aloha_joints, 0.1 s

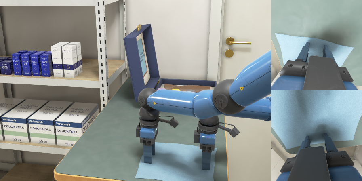R joints -25 -7 109 0 -102 25, 361 -84 14, 0 0 -100, 1 -100 0, 49. L joints -32 41 40 0 -81 33, 565 -88 14, 0 0 -100, 1 -100 0, 50. Torso joints 748. Base. Camera 346 1006 661, 22 -92 -33, -97 -23 -2
[-0.558, 0.713, 0.704, -0.001, -1.419, 0.567, 0.53, -0.436, -0.121, 1.900, -0.002, -1.781, 0.428, 0.53, 0.748, 0.000, 0.000, 0.000]

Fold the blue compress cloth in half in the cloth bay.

[-0.558, 0.717, 0.692, -0.001, -1.411, 0.567, 0.50, -0.436, -0.121, 1.894, -0.002, -1.776, 0.428, 0.49, 0.747, 0.000, 0.000, 0.000]
